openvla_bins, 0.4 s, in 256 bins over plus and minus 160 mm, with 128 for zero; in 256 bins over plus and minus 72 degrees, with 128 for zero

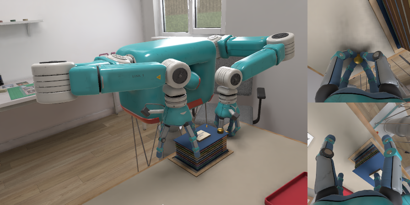R 72 122 670, 9 93 36, 78 -29 55, 126, tips 0 -73 123, 72 0 123, 0 72 124, -72 0 123. L 272 114 850, 8 94 35, -70 30 -65, 14, tips 0 13 122, 15 0 121, 0 -14 120, -13 0 121. Base. Camera 1308, -8 -93 -36

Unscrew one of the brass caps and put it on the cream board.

128 128 128 128 128 128 237 128 128 128 128 128 128 128 128 128 128 128 128 128 123 126 128 128 128 46 128 136 130 139 126 132 128 119 131 118 126 131 128 128 128
